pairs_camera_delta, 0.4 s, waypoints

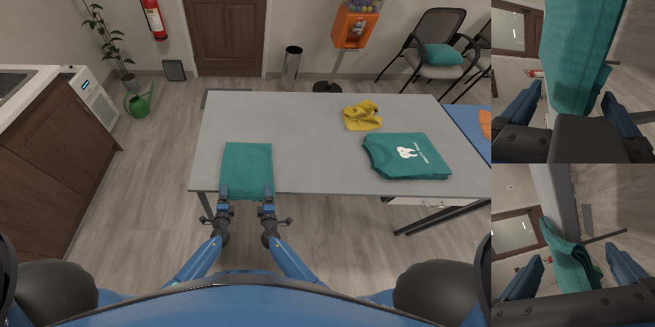R 97 149 928, 1 -62 79, 0 79 62, 94. L -94 146 933, 1 -62 79, 0 79 62, 94. Base. Head 0 56. Camera 1631, 0 -56 -83

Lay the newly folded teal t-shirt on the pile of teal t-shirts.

R: position x=+0 y=-5 z=+3 | L: position x=+0 y=-5 z=+3 rotation rx=+0.0 ry=+0.0 rz=+0.0 | base forward=+0 left=+0 turn_left=+0.0 | head pan=-0.1 tilt=+0.1
